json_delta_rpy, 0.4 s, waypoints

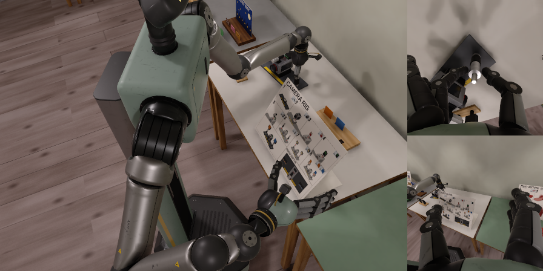R 418 -239 1309, 55 80 -23, 82 -57 0, 126, tips 0 -75 145, 23 74 147, 0 74 147, -23 74 147. L 450 624 876, 2 4 -100, -20 -98 -5, 25, tips 0 22 145, 23 -102 129, 0 -20 146, -23 -98 133. Base. Camera 329 -685 2082, -18 58 -79, 98 16 -11

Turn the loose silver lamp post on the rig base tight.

{"right": {"rotation": {"roll": 0.0, "pitch": -0.1, "yaw": 0.0}}, "left": {"position": {"x": 0.2, "y": 0.1, "z": 0.3}, "rotation": {"roll": 0.4, "pitch": 0.1, "yaw": -20.2}, "grip": 0.01, "thumb": {"thumb_x": 0.0, "thumb_y": -18.1, "thumb_z": -5.9}, "index": {"index_x": 0.0, "index_y": 6.0, "index_z": 5.0}, "middle": {"middle_x": 0.0, "middle_y": 24.1, "middle_z": -9.8}, "ring": {"ring_x": 0.0, "ring_y": 0.0, "ring_z": -1.0}}, "base": {"forward": 0.1, "left": -0.1, "turn_left": 0.0}}
